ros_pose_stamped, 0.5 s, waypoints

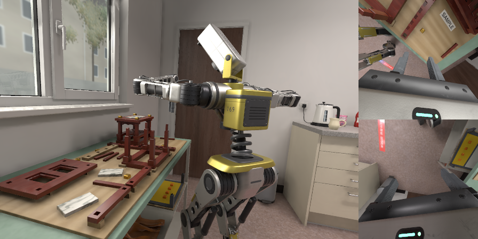R 300 -340 245, 0 0 -100, 20 98 0, 110. L 451 148 267, 0 0 -100, 99 -12 0, 48. Base. Camera -620 567 357, 90 -41 -13, -40 -91 5
right_pose: {position: {x: 0.2998, y: -0.3402, z: 0.2452}, orientation: {x: -0.100, y: -0.995, z: 0.001, w: 0.000}}
right_gripper: {position: 0.1100}
left_pose: {position: {x: 0.4514, y: 0.1477, z: 0.2669}, orientation: {x: -0.747, y: -0.665, z: 0.001, w: 0.002}}
left_gripper: {position: 0.0483}
base: {forward: 0.0000, left: 0.0000, turn_left: 0.000}

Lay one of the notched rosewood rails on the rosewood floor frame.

right_pose: {position: {x: 0.3000, y: -0.3404, z: 0.2449}, orientation: {x: -0.100, y: -0.995, z: 0.001, w: 0.001}}
left_pose: {position: {x: 0.4714, y: 0.0990, z: 0.2479}, orientation: {x: -0.929, y: -0.369, z: 0.000, w: 0.000}}
base: {forward: 0.0001, left: 0.0000, turn_left: 0.000}
